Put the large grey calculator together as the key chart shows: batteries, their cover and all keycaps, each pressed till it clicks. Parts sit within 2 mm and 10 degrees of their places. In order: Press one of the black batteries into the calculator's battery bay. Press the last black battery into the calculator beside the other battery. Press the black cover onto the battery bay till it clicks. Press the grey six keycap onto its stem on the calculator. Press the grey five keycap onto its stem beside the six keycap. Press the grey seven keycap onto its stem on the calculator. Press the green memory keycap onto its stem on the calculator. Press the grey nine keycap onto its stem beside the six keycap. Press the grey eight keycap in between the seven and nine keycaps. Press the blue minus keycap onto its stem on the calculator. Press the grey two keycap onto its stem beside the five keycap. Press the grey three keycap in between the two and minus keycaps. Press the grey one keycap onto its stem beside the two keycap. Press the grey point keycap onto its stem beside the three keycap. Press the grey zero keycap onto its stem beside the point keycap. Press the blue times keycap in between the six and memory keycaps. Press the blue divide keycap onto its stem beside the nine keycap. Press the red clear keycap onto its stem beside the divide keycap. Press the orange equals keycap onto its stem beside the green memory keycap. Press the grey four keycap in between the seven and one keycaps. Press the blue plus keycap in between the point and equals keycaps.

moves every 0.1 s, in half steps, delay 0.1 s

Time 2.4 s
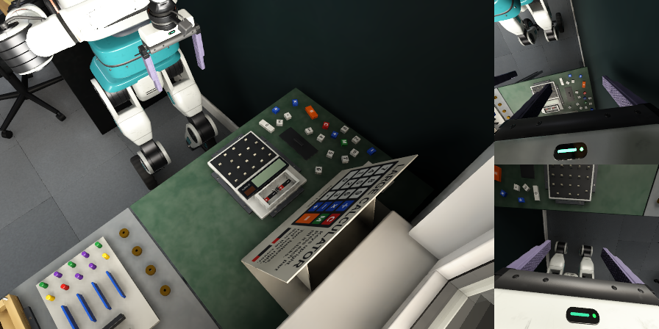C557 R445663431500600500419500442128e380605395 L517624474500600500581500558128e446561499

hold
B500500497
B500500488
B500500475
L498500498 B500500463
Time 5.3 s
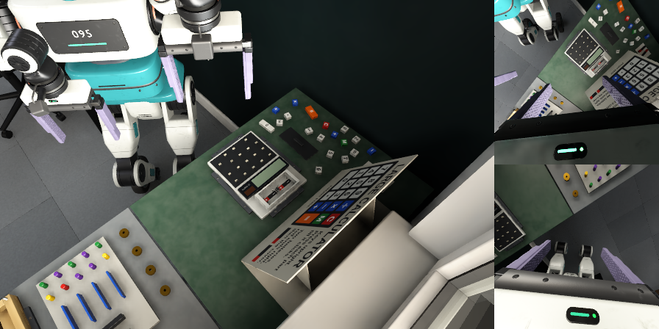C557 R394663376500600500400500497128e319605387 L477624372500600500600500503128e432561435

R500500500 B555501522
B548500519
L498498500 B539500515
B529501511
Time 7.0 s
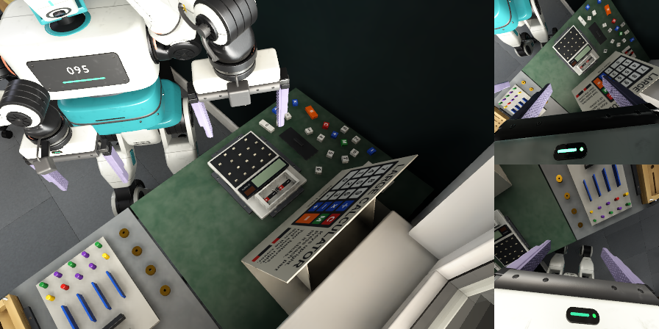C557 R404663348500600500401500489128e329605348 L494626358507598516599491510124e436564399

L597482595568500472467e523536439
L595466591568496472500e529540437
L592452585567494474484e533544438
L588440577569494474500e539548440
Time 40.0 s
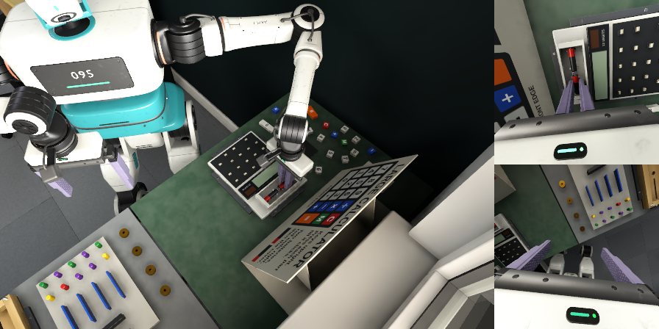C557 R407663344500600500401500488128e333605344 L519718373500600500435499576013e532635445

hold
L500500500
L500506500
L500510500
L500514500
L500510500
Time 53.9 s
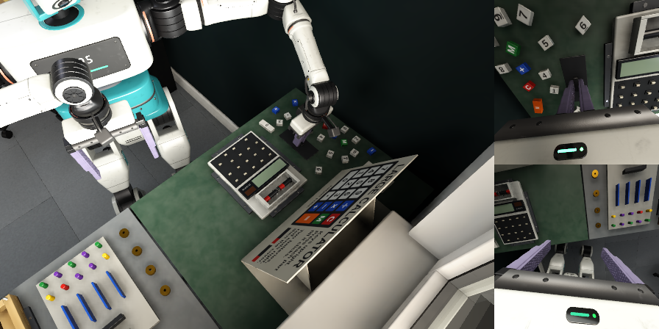C557 R420663359500600500408500460128e349605338 L533721413487598515423500437011e518632471

L497454490500510500500
Re498500500 L491448480500522500500e503484486
L482456459502540500500
L475468441502556500500
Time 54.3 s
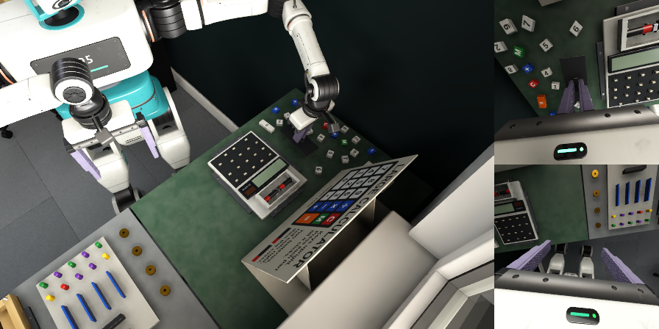C557 R420663359500600500408500460128e349605338 L532712411489598516417500444011e518630471

L470486430500568500500
L468496424500574500500
L466500420500574500500
L466500420498574500500
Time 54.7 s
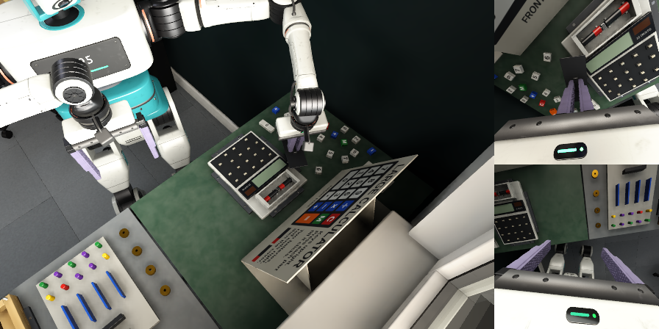C557 R420663359500600500408500460128e349605338 L525708396498598520401500490011e519627456

L466500422498576502500e491488433
L468500422498576502500e488486431
L470500426500570500500
L473502435498562500500
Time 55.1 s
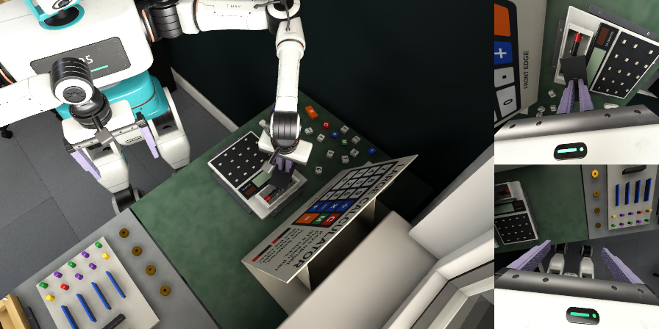C557 R420663359500600500408500460128e349605338 L518708379509598518411500546011e517624440

L480504453498546500500
L487506471500528500500
L495504488500512500500
L498502496
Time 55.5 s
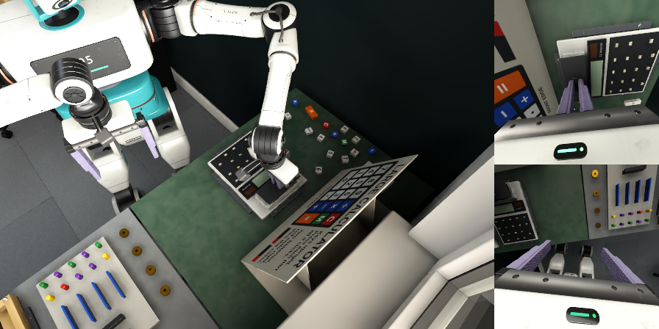C557 R420663359500600500408500460128e349605338 L513709368515598514434500575011e514624431

L500502500498500500500
hold
L500500502500500500500
hold
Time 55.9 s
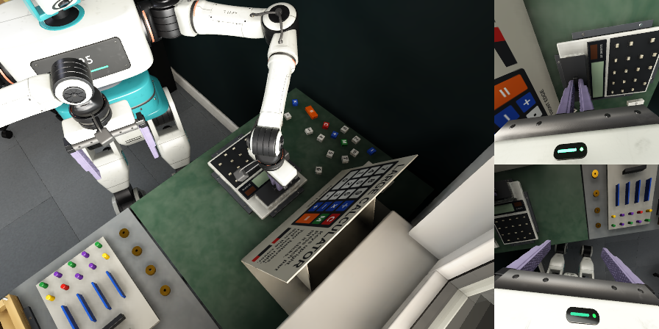C557 R420663359500600500408500460128e349605338 L513710368515598512435500576011e514624431

L500500500
L500506500
L500514502
L500516502
L502514500
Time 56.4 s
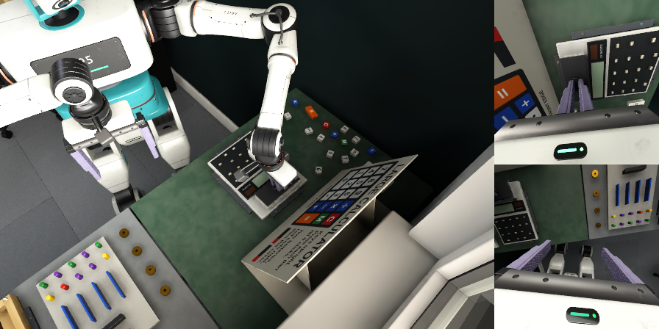C557 R420663359500600500408500460128e349605338 L513711368515598513435500576011e514625431

L502510498
L502506498
L500504500
L498504504
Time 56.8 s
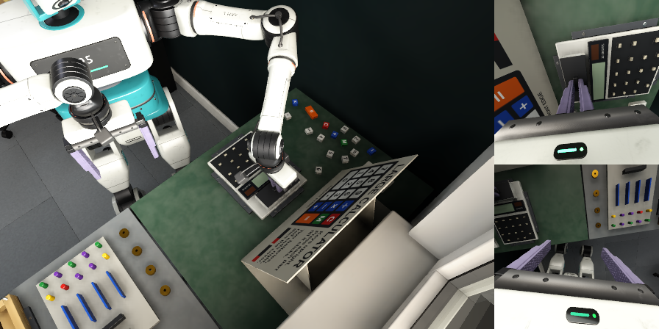C557 R420663359500600500408500460128e349605338 L513713368515598513435500576011e514626430

L498508504
L500514502
L502524500
L502530502
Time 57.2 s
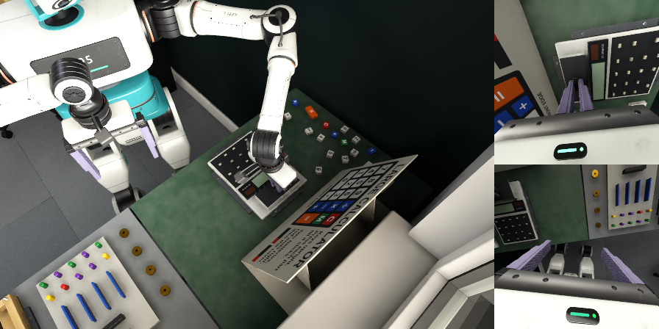C557 R420663359500600500408500460128e349605338 L513713368515598513435500576011e514626431

L500520502
L500508502
L500506500
hold
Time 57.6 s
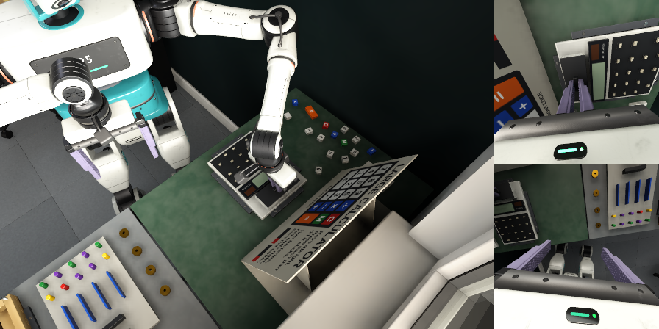C557 R420663359500600500408500460128e349605338 L513713368516598513435501576011e514626431

hold
hold
L500506500500500500510
L500506500500500500505
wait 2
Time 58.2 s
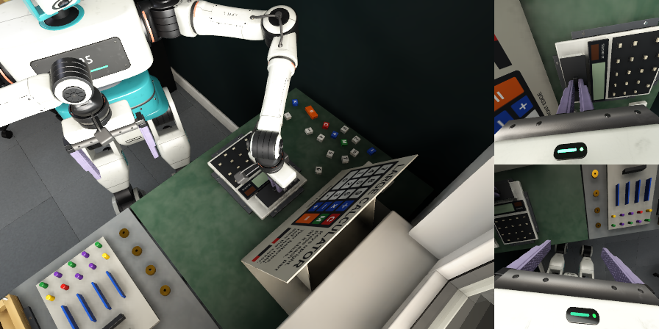C557 R420663359500600500408500460128e349605338 L513713368516598513435501576011e514626431

hold
hold
L498504502
L498494502
L498480502
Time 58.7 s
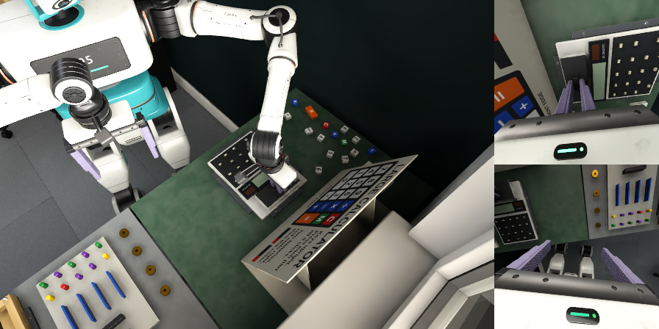C557 R420663359500600500408500460128e349605338 L513713368516598513435501576016e514626431

L504468502500498502500
L510466505500494502519
L531478518496480504500
L556492531492466506500
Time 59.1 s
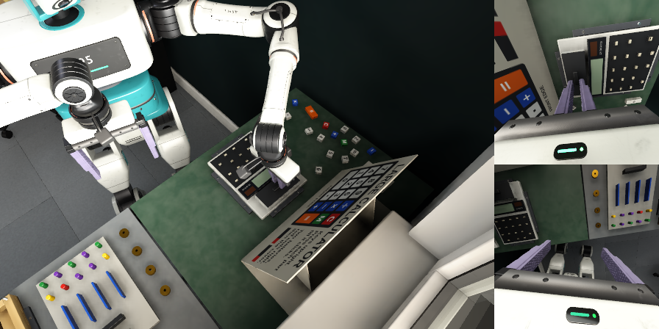C557 R420663359500600500408500460128e349605338 L515707369514598513432500573019e515624432

L582502544489450509500e515506563
L595506553487440509500e512504567
L597514553486440507500
L590524549486444505500
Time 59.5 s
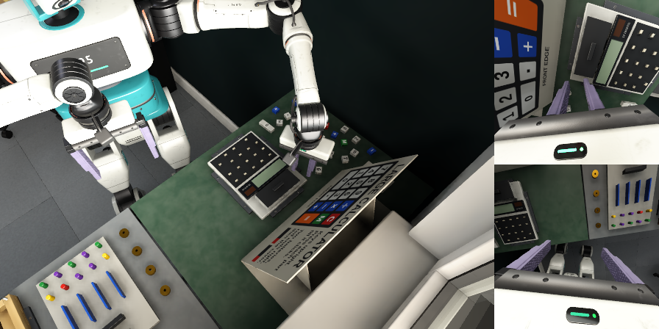C557 R420663359500600500408500460128e349605338 L536708380502600506407500536035e518626448

L566528536488460503500
L541528520492476500500
L518522509498488498500
L506514502
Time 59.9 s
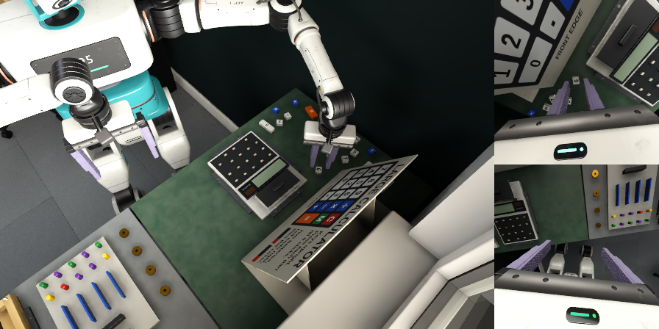C557 R420663359500600500408500460128e349605338 L546713386500600500401500515035e519629454

L500508500
hold
hold
hold
